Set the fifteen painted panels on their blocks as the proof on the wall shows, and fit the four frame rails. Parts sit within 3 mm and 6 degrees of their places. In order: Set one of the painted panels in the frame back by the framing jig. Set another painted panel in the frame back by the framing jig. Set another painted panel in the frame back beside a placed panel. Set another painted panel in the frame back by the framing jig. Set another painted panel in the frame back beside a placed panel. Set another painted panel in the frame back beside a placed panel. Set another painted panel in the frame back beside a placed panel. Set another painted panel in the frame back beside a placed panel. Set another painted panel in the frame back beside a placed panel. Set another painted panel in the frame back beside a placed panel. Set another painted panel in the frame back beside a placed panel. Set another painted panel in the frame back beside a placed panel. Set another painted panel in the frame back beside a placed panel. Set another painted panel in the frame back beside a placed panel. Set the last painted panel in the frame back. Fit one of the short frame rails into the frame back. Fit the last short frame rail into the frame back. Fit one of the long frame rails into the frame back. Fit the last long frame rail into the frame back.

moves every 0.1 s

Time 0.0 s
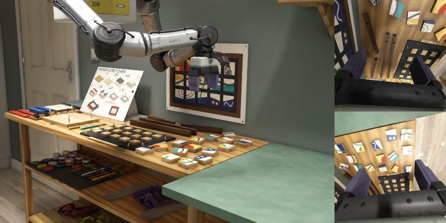C511 R531545579500600500430500428094e452504561 L536550666500600500430500428094e493528731

hold
R494501500 L499501499
R484503500 L497503497e503498503
R470506500 L495506494e507495505
R459509501 L493508493e510494506
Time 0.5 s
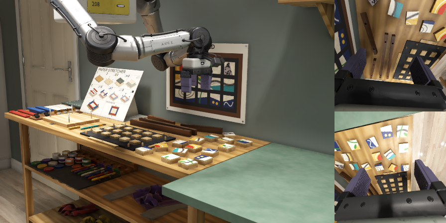C511 R522547579500600500430500428094e446508558 L535552664500600500430500428094e495527732

R451510501 L491510491e511494506
R447511500 L491510490e512494505
R446511500 L492510490e512494503
R450510502 L498508492e509496500
R453510504 L503505494
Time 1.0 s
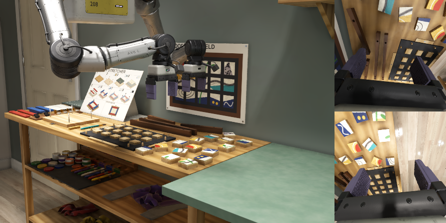C511 R492553579500600499431500428094e421517550 L528558659498600500431498428094e498525734

R530494503500500499500 L509496503500500499500 B500500500
hold
hold
hold
L509496504
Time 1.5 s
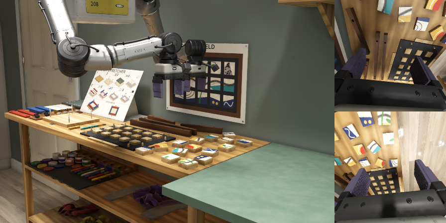C511 R500551579500600499431500428094e425516552 L528558659498600499431498428094e498525734

L506498502500500499500e496503498
Le492505495
Le490507493
hold
L499500500
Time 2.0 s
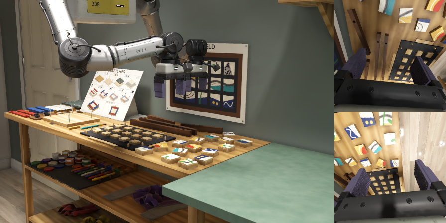C511 R502551579500600499430500428094e426516552 L529557660498600499431498428094e495527732

hold
hold
hold
R491502500 L493518489500493500500
R480504500 L486534479500487500500
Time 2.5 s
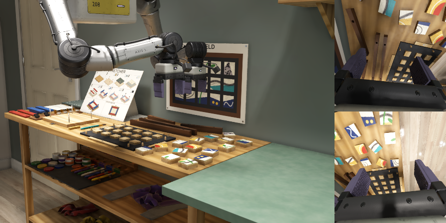C511 R500551580501600500431500428094e424517552 L528562657499600499436499423094e493528730

R466507498 L480538473500485500500
R460508500 L482531473501484499500
R456509501 L484523475501485499500
R452510500 L484517477500486499500
R451510501501500501500 L487512482500488499500
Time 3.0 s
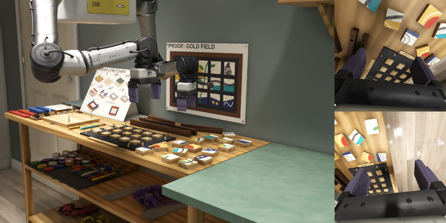C511 R479555579501600499431500428094e404520548 L520575645500600500457500410094e481536716

R452510501 L490508486500491500500
R456509500 L493505489500494500500
R460508500 L494503492500496500500
R469506500 L497501496
R480504501 L500500499500499500500
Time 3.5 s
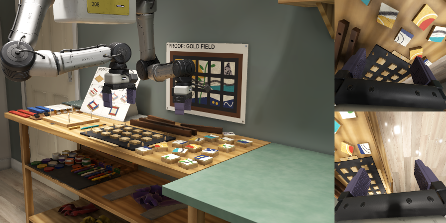C511 R456560580500600500430500428094e383519545 L516578639500600500467500405094e477538711

R491502500e492496496
R497501500
L500500500
hold
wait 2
B501500501
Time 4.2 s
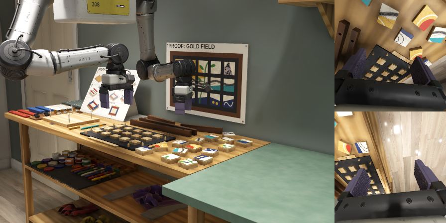C511 R454560580500600500430500428094e380518544 L516578639500600500468500405094e477538711

B503500506
B505500513
B508500520
L500500500 B512500527
B515499533
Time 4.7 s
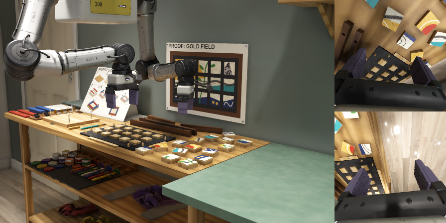C511 R461560579500600500435500424094e389518540 L519578643500600500473500404094e476538711

B518499539
B521498546
B525497552
B528496557
B531494561
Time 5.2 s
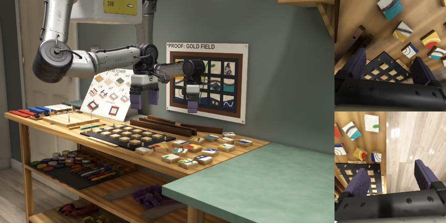C511 R482560578500600500449500414094e418518526 L528578650500600500491500400094e473538710

B534492566
B536489570
B538486574
B540484577
B541480580
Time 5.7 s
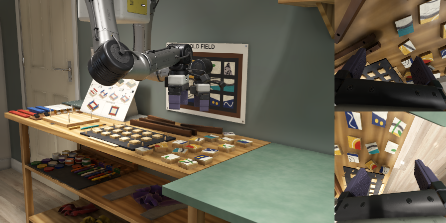C511 R512560577500600500474500403094e465518511 L538578660500600500518500402094e469538703

B541476582
B542474584
B541471585
B538468585
B536465585
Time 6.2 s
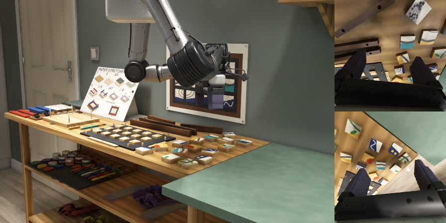C511 R544560581500600500505500400094e520518503 L543578667500600500547500412094e464538686

B533464584
B530463583
B527462581
B524462579
B520463576
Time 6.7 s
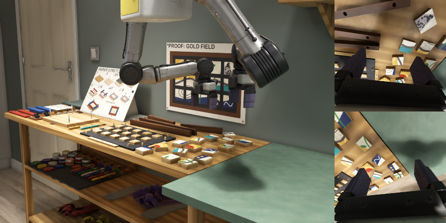C511 R568560586500600500535500407094e568518505 L540578668500600500572500431094e459538663

B516464573
B513466569
B511469565
B508472560
B506474555
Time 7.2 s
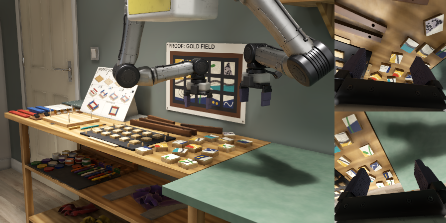C511 R580560594500600500558500419094e601518515 L533578665500600500587500451094e455538639

B504477549
B503480543
B502484537
B501487531
B500490524
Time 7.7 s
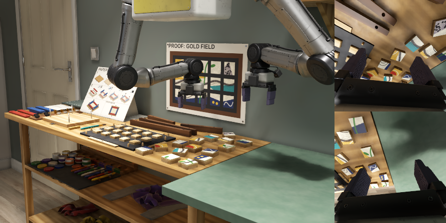C511 R584560598500600500570500429094e617518524 L526578662500600500594500465094e454538624

B500492517
B500495510
hold
hold
hold
